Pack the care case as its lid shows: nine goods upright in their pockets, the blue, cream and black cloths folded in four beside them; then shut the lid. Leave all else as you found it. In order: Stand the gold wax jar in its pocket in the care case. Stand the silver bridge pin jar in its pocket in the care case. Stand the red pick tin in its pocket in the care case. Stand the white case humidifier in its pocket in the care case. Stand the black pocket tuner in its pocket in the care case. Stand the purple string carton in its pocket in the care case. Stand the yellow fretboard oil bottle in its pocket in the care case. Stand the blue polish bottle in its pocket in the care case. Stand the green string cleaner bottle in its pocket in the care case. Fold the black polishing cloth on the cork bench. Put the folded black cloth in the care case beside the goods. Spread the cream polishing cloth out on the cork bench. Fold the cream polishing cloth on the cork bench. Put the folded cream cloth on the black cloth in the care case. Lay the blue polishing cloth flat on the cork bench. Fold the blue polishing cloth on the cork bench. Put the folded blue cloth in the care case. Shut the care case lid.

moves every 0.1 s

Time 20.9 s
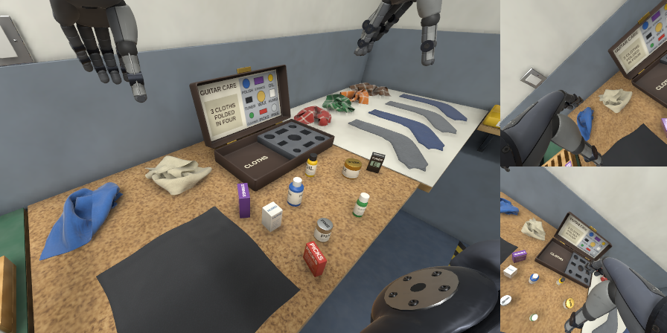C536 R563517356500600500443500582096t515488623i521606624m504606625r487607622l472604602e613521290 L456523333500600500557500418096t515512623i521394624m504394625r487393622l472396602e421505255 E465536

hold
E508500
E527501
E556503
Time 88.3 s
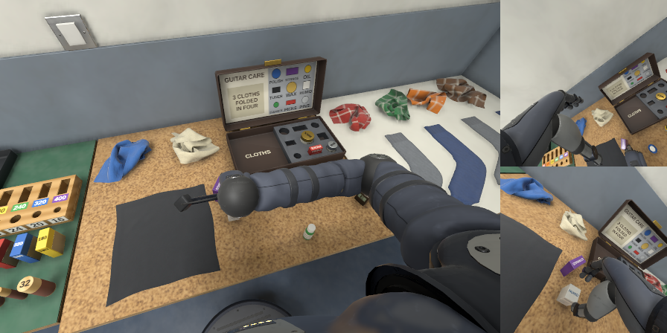C552 R488633322500600500483500599049t515515624i524579625m506579625r490540566l479539560e569597318 L489517344500600500531500405096t515512623i521394624m504394625r487393622l472396602e433499280 E482552

R501510500
hold
R500501500
hold
hold
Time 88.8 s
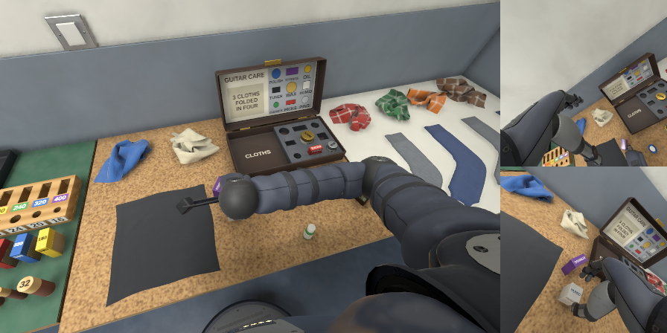C552 R488635322500600500483500599049t515515624i524579625m506579625r490540566l479539560e570598317 L489517344500600500531500405096t515512623i521394624m504394625r487393622l472396602e433499280 E482552

R500503500t500501500i500499500m500499500
R501507500i501500500m500500501
R501512500499500500500t501505500i500498500m500498500r500500499
R501514500t500502500r500499500
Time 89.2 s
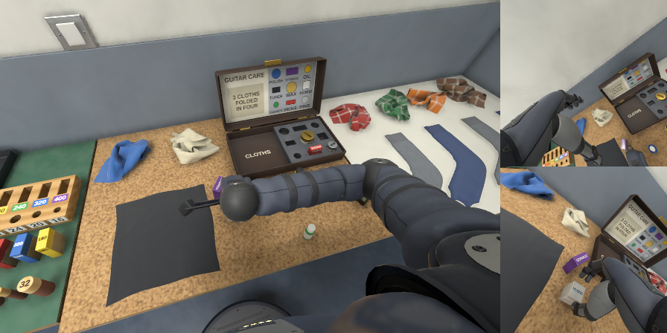C552 R488638322500600500483500598046t515517625i524578625m506578626r490540566l479539560e571599316 L489517344500600500531500405096t515512623i521394624m504394625r487393622l472396602e433499280 E482552

R501515500t500505499i499497500m500497499r500500499e503502498
R501514500t500499500i500499500m500499500r500500501
R500511500
R500508499
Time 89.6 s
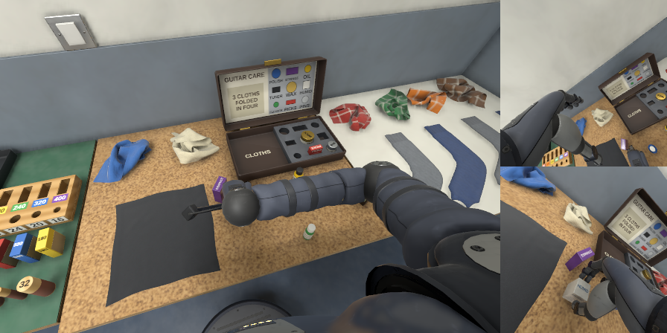C552 R488644322500600500483500598044t515517624i524576625m506577625r490540566l479539560e572600315 L489517344500600500531500405096t515512623i521394624m504394625r487393622l472396602e433499280 E482552

R500504499
hold
R500500500
Rr500500499
Rt500504500i500496500m500496500
Rt500505500i500495500m500495500
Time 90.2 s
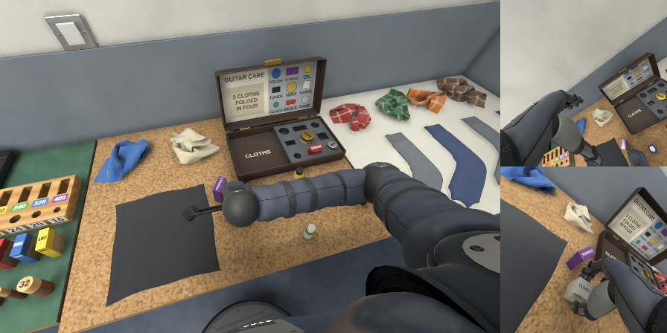C552 R488644322500600499483501598041t515519625i524574625m506575625r490540566l479539560e572601314 L489517344500600500531500405096t515512623i521394624m504394625r487393622l472396602e433499280 E482552

Rt500505500i500495500m500495500
Rt500505500i500495500m500495500
Rt500504500i500495500m500495500
Rt500505500i500495500m500495500
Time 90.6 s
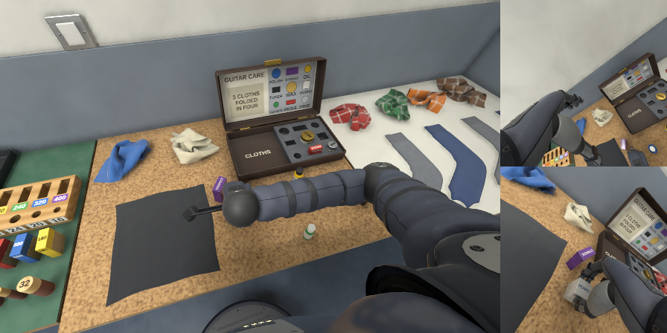C552 R488644322500600500483501598031t515523625i524569626m506569626r490540566l479539560e572601314 L489517344500600500531500405096t515512623i521394624m504394625r487393622l472396602e433499280 E482552

Rt500503499i500499499m500499499
Rt501509498i499498499m500497499r500500498l500500498
Rt501515497i499495499m500495498r500500497l501500497
Rt501515497i499493499m500494498r500500497
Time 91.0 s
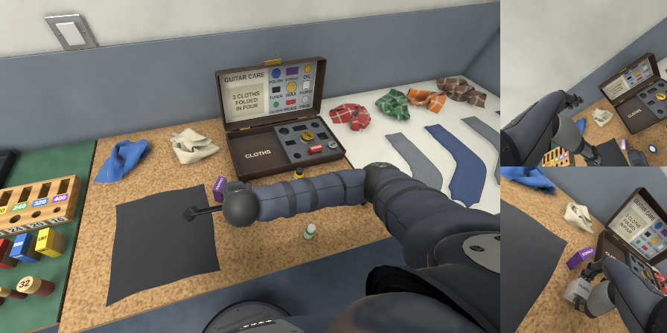C552 R488644322500600499483501598030t515525624i523569625m506569625r490540564l479539557e572601315 L489517344500600500531500405096t515512623i521394624m504394625r487393622l472396602e433499280 E482552

Ri499492498m500492497r500500497l501501497
Ri499491498r500500497
Rr500500497l500500498
Rt501514496i499492498r500500497l500500498
hold
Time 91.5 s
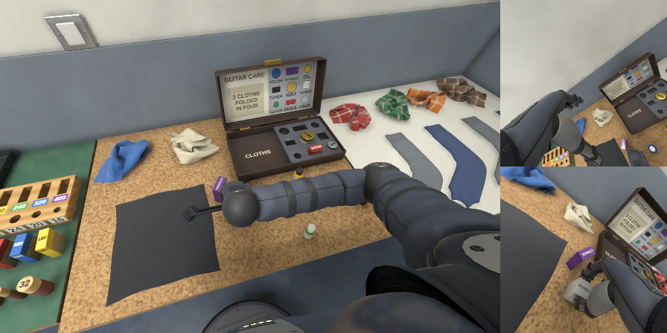C552 R488644322500600499483501598029t515524624i523569625m507569625r490540559l479540554e572601314 L489517344500600500531500405096t515512623i521394624m504394625r487393622l472396602e433499280 E482552

R500499500r500501497l500501498
R500493500
R500486500
R499478500m499493498r499501499l500501499
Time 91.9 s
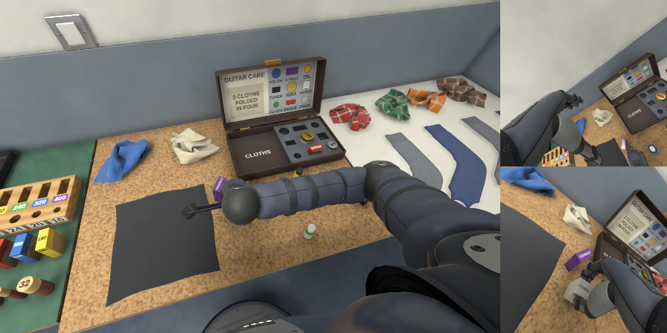C552 R488641322500600499483501599029t515524624i523568625m507569625r490541557l479541552e572600315 L489517344500600500531500405096t515512623i521394624m504394625r487393622l472396602e433499280 E482552

R499471500
R500468500e494488510
R500468500t501515497r500502499e493487510
R501469502e494488509
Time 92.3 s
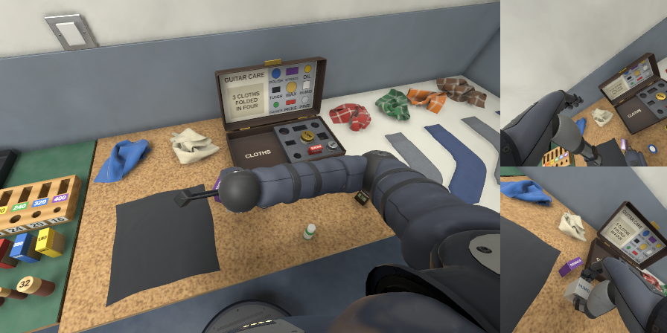C552 R488627322500600500483500598029t515524624i523568625m506569625r490542556l478541551e570596319 L489517344500600500531500405096t515512623i521394624m504394625r487393622l472396602e433499280 E482552

R504471505e499488508
R514479513
R524488522
R531495528500499500500
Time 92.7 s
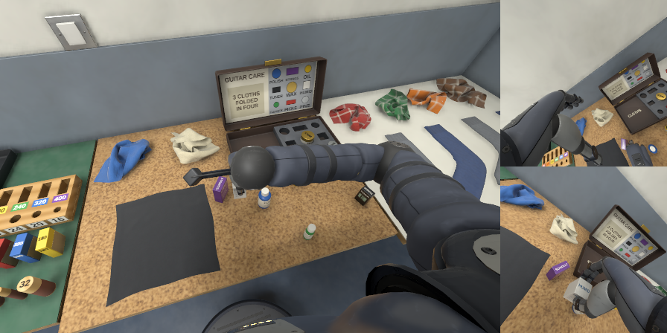C552 R495620329500600499483501598029t515524624i523568625m506569625r490543556l478541551e575591320 L489517344500600500531500405096t515512623i521394624m504394625r487393622l472396602e433499280 E482552

R534498531
R535500532500499500500
R535501533500499500500e541479487
R534501533
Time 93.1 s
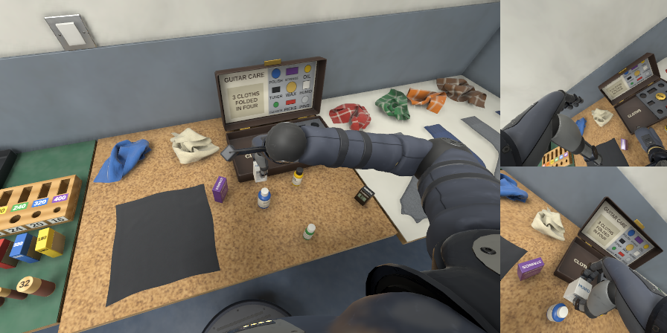C552 R510620343500600499481501598029t515524624i523568625m506569625r490543556l478541551e593583316 L489517344500600500531500405096t515512623i521394624m504394625r487393622l472396602e433499280 E482552

R534500532501499500500
R535500532
R535500532500499500500
R535501532
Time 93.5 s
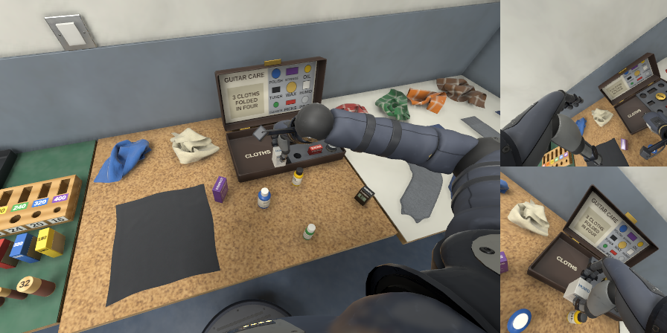C552 R525620357500600499479501598029t515524624i523568625m506569625r490543556l478541551e606576309 L489517344500600500531500405096t515512623i521394624m504394625r487393622l472396602e433499280 E482552

R534500533500499500500
R534500532
R534500532501499500500
R535501532501499500500
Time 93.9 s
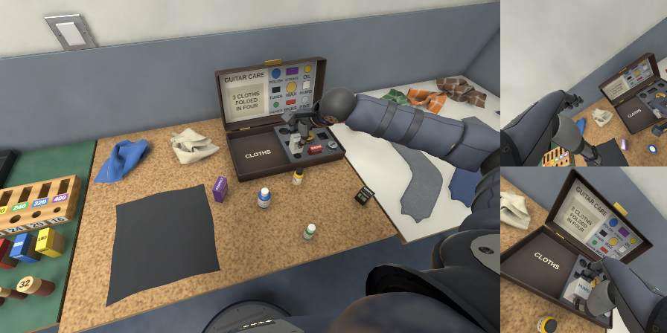C552 R540620371500600500478501597029t515524624i523568625m506569625r490543556l478541551e613572304 L489517344500600500531500405096t515512623i521394624m504394625r487393622l472396602e433499280 E482552

R535500533500499500500
R534500533500499500500
R534500532e504492498
R534500532501499500500
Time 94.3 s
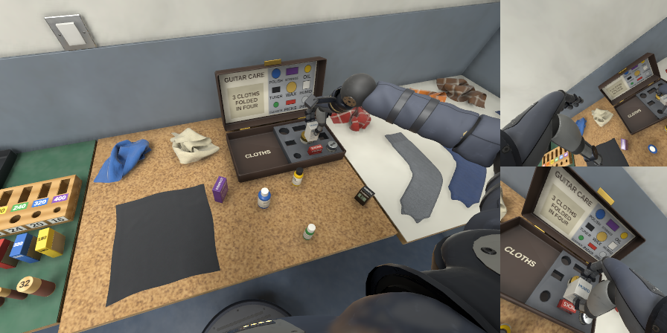C552 R555621384500600499476501597029t515524624i523568625m506569625r490543556l478541551e615569302 L489517344500600500531500405096t515512623i521394624m504394625r487393622l472396602e433499280 E482552

R534500532t500515496
R533501530500499500500
R530502527500499500500
R522505521
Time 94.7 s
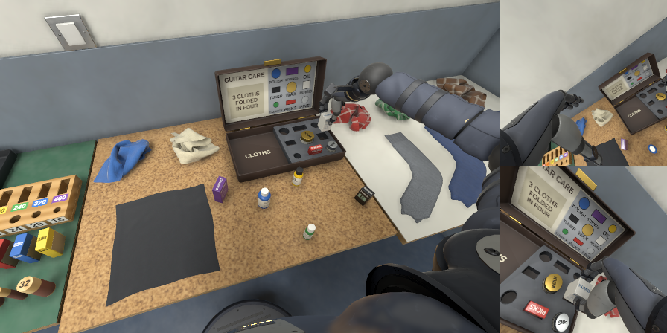C552 R568621397500600499475501597029t514524624i523568625m506569625r490543556l478541551e614568304 L489517344500600500531500405096t515512623i521394624m504394625r487393622l472396602e433499280 E482552

R514509514
R507514507
R503518503
R501520500
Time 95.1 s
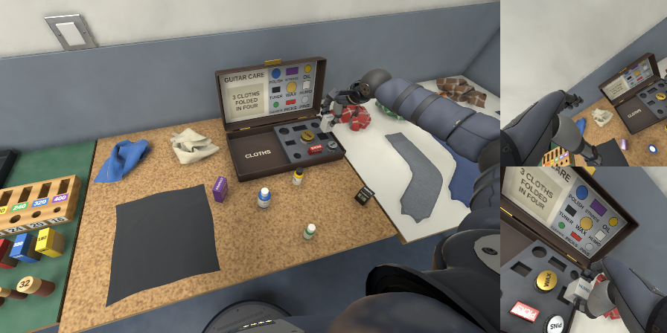C552 R571628400500600499475501597029t514524624i523568625m506569625r490543556l478541551e612571305 L489517344500600500531500405096t515512623i521394624m504394625r487393622l472396602e433499280 E482552

R501520500
R500516500
R499512499
hold
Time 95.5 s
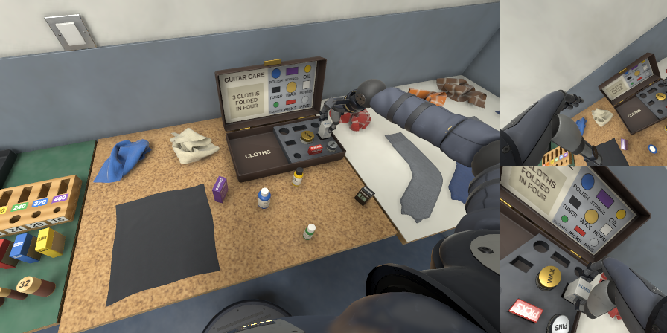C552 R571634400500600499475501597029t514524624i523568625m506569625r490543556l478541551e611573305 L489517344500600500531500405096t515512623i521394624m504394625r487393622l472396602e433499280 E482552

R500501500
hold
hold
R499500501
R498501501
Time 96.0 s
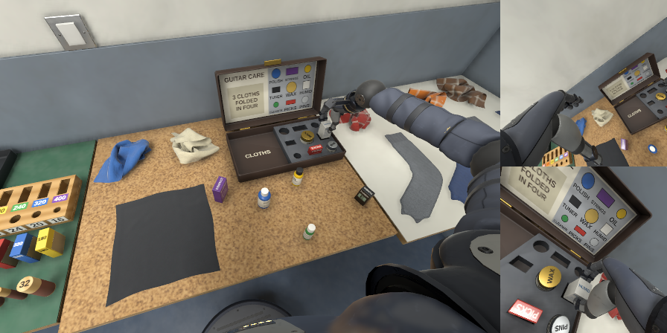C552 R571634400500600500475501597029t514524624i523568625m506569625r490543556l478541551e611574305 L489517344500600500531500405096t515512623i521394624m504394625r487393622l472396602e433499280 E482552

R499501501
R500502500
R500504500
R500506500
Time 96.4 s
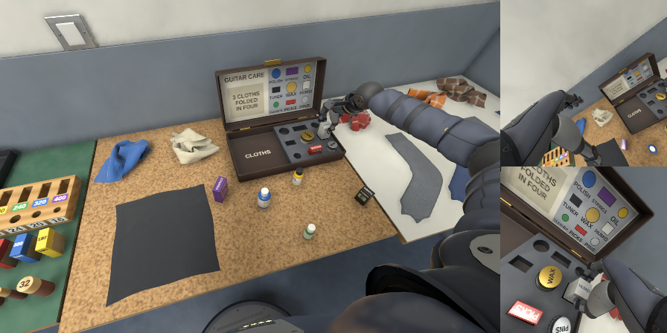C552 R571636400500600500475501597029t514524624i523568625m506569625r490543556l478541551e611574306 L489517344500600500531500405096t515512623i521394624m504394625r487393622l472396602e433499280 E482552

R500507500
R499508499
R499508499
R500507500
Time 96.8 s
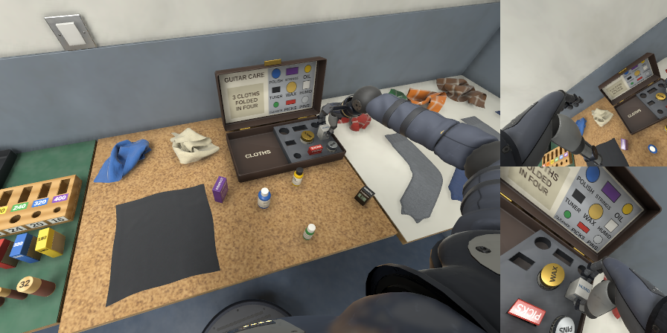C552 R571639400500600500475501597029t514524624i523568625m506569625r490543556l478541551e610575306 L489517344500600500531500405096t515512623i521394624m504394625r487393622l472396602e433499280 E482552

R500507500
R500507500
R500504500
hold
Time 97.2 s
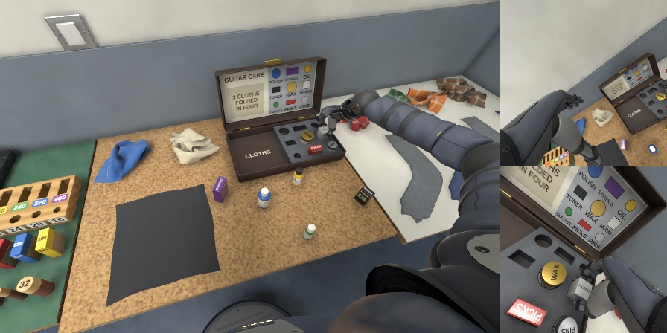C552 R571642400500600500475501597029t514524624i523568625m506569625r490543556l478541551e609576306 L489517344500600500531500405096t515512623i521394624m504394625r487393622l472396602e433499280 E482552

hold
Rt502511498i500495499m500495499
Rt501504500i500498500m500498500
Rt500499500i500501500m500501500
Rt499498500i500502500m500502500
